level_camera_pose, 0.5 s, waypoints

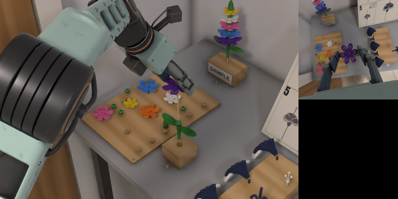R 19 678 827, 37 86 36, 71 -1 -70, 62. Base. Camera 919, -4 66 75, 100 6 0
R505670457537586536571499430062 B500500500

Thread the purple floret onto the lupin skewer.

R505688457537586536571499430062
